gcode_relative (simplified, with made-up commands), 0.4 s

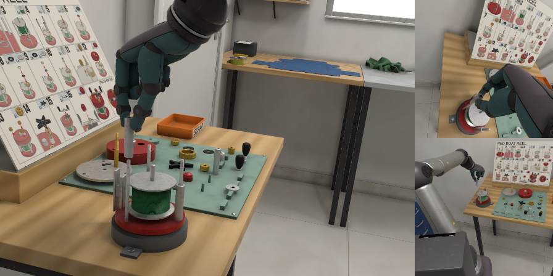R 625 -49 173, 12 9 -99, 64 -77 1, 0, tips 16 36 125, 17 57 126, 7 45 63, -10 43 56, -22 42 51. Base. Camera 588 554 339, -10 -95 -29, -99 8 8

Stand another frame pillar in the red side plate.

G91 G1 X0.4 Y0.0 Z-9.7
